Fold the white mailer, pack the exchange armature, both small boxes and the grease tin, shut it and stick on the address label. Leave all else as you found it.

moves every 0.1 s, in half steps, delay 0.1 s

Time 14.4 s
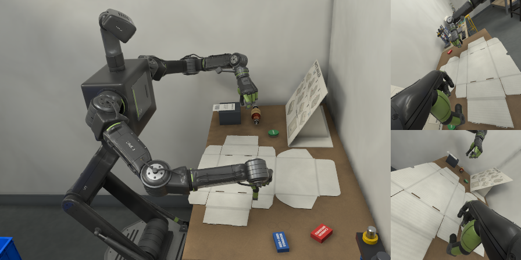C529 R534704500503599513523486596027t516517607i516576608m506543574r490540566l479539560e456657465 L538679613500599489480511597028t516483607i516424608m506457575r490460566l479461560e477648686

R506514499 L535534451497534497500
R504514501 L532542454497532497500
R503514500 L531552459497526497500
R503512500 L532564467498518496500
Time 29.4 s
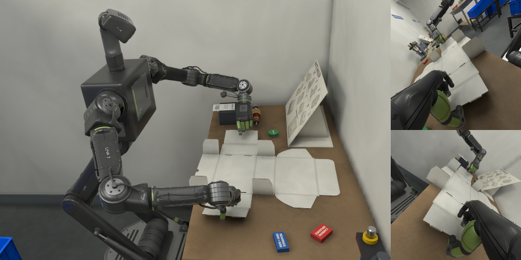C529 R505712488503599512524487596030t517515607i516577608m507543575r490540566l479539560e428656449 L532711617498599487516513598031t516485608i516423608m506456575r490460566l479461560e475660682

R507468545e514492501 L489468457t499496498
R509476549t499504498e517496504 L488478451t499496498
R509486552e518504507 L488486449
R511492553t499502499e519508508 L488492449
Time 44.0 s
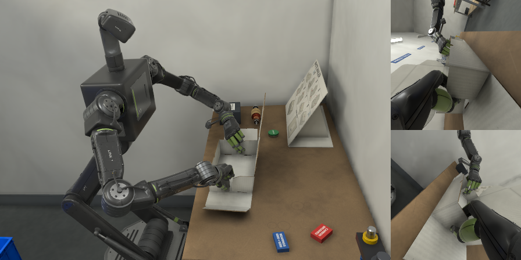C529 R507714522531594515517479596000t516541623i524552626m506552626r490543556l478541551e427663452 L528712582554576463525527593000t513459623i523448626m506447625r490457555l478458551e466671681

L492506494500500497500
L489512491499496489500t511465479i492527484m499517490
L489516491498496483500
L491516492500498482500
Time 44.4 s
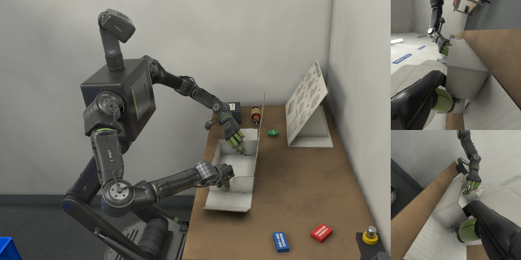C529 R507714522532594515517479596000t516541623i524552626m506552626r490543556l478541551e427663452 L528712581558573464525527593000t514459623i524448626m506447625r490457555l478458551e465671681

L492514494500500484500
L494514495500502487500
L495516496500502490500
L495518496500502490500
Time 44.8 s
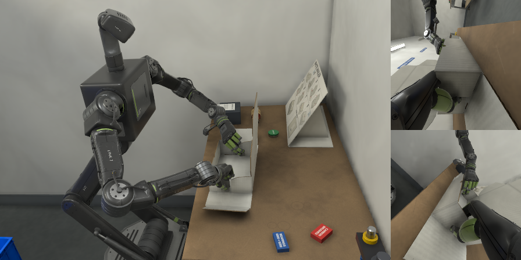C529 R507714522532594515517479596000t516541623i524552626m506552626r490543556l478541551e427663452 L528713581566566464526524593000t515459623i524448626m506447625r490457555l478458551e462673681

L495520496t506463478i493522489m499518488
L494522498502502494500
Rt505534480m497476483
hold
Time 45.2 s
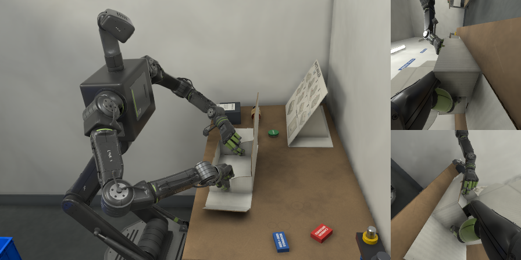C529 R507714522532594515517479596000t516541623i524552626m506552626r490543556l478541551e427663453 L528713581568564465527523594000t514458623i525447626m505447625r490457555l478458551e462673681

R498512499 L495520496
hold
hold
R498504499t503522490i496486494m498485491
R498496499t500504499i499497499m500497499
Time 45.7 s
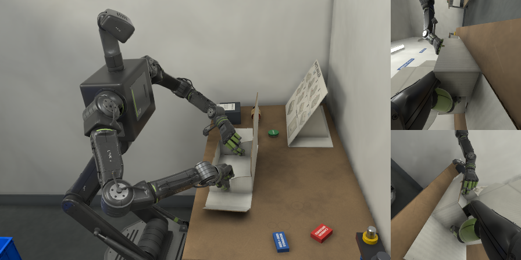C529 R507714522532594515517479596000t516541623i524552626m507552626r490543556l478541551e427663452 L528713581568564465527523594000t514458623i525447626m505447625r490457555l478458551e462674681

R498492499t500498500i500502500m500502500 L495518496
R500490500t500497500i500504500m500504500
R500490500t500493499i500509499m500510499r500499501l500499501 L495516496
R501486498499500502500t499483500i500519500m500517499r500499502l501497503
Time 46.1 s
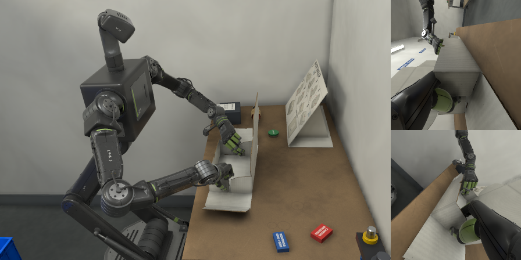C529 R507712521532594514517480596003t516537623i525555626m507555626r490543556l478541551e427662452 L528713581568564465527523594000t514458623i525447626m505447625r490457555l478458551e462674681

R501456496498500509500t499487501i499514499m499513499r500499505l500498505
R502424488496500515500t499493501i499507500r500499504
R501416477496500520500m500501500r500499507l500500502
R497428466498500522500r500499505l500501503
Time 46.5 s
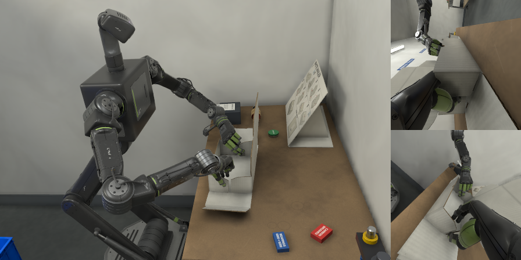C529 R506701519525596512518483597031t515524624i524570626m506570625r490541561l478539555e429658451 L528713581568564465527523594000t514458623i525447626m505447625r490457555l478458551e462674681

R495446447505498519500r500499504
R492464434510496516500r500500502l500501503
R491482423515498513500l501499502
R487500415521498509500
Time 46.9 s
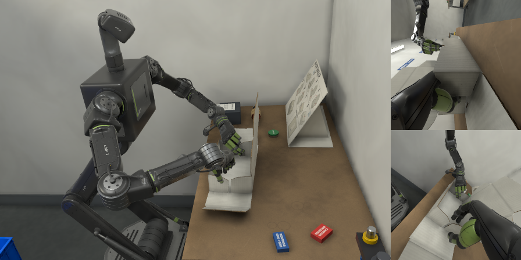C529 R504691507511598517519481596030t515524624i524570626m507570625r490540566l478540559e429652448 L528713581568564465527523594000t514458623i525447626m505447625r490457555l478458551e462674681

R485516415525498505500
R485528420527498502500e477504497
R487542430528498497500
R490554443527498496500
